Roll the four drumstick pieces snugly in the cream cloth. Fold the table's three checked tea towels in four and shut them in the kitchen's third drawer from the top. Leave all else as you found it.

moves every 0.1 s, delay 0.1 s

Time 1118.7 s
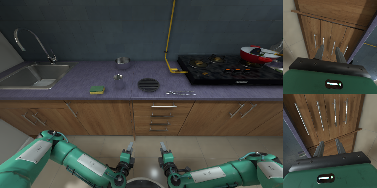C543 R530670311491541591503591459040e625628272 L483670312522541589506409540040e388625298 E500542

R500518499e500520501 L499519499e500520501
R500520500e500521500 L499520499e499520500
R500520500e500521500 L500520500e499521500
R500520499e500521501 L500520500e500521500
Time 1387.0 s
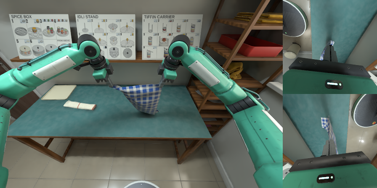C543 R525587357483597517498517401002e606583317 L458587359514598517501483598002e371562310 E500542

R500471499e498475501 L501472499e502476502
R500474499e499476501 L500474499e501477501
R500477499e499478500 L500477499e501479501
R501477499e500478500 L500476499e501478501
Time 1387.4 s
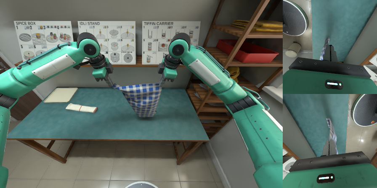C543 R525586358483597517498517401002e606582318 L458586359514598517501483598002e371562310 E500542

R501478498e500479500 L501477498e501479501
R501479498e500480500 L501479498e501480501
R500480498e499481500 L500480498e501481501
R500477499e499479500 L500477499e501479501
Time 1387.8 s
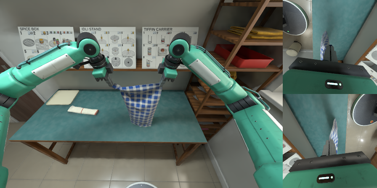C543 R525586357483597517498517401002e606582318 L458586359514598517501483598002e371561310 E500542

R500478499e499478500 L500478499e501479501
R500482499e501481499 L501483499e500481500
R501490498e501489499 L500490499e500489500
L500496499
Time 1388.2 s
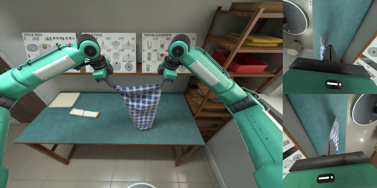C543 R525587357483597517498517401002e606583317 L458587359514597517501483598002e371562310 E500542

hold
R500499500
hold
hold
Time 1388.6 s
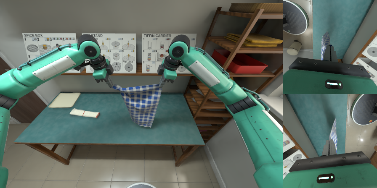C543 R525588358483597517498517401002e606583317 L458587359514598517501483598002e371562310 E500542

hold
hold
hold
hold
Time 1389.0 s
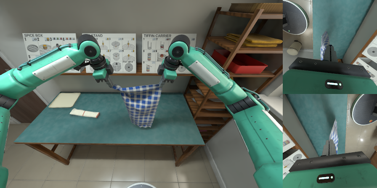C543 R525587358483597517498517401002e606583317 L458587359514598517501483598002e371562310 E500542

hold
hold
hold
hold
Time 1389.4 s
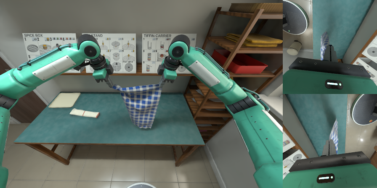C543 R525587358483597517498517401002e606583317 L458587359514598517501483598002e371562310 E500542

hold
hold
hold
hold
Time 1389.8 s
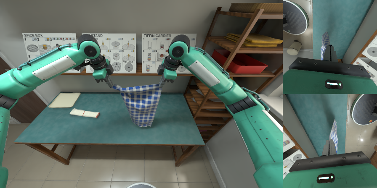C543 R525587358483597517498517401002e606583317 L458587359514598517501483598002e371562310 E500542

hold
hold
hold
hold
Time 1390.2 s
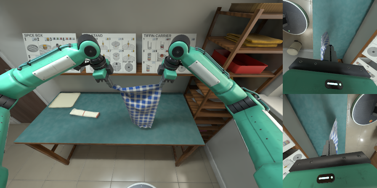C543 R525587358483597517498517401002e606583317 L458587359514598517501483598002e371562310 E500542

hold
hold
hold
hold
hold
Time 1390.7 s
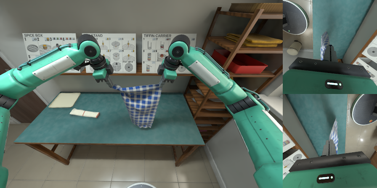C543 R525587358483597517498517401002e606583317 L458587359514598517501483598002e371562310 E500542

hold
hold
hold
hold
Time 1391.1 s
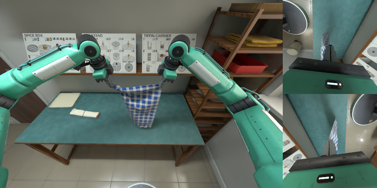C543 R525587358483597517498517401002e606583317 L458587359514598517501483598002e371562310 E500542

hold
R500497498e502496500 L504494498500502494500
R499496498e504491500 L507489498499503487500
R499495499e502490501 L508486498499503484500
R499495499e502490501 L508486498499502484500
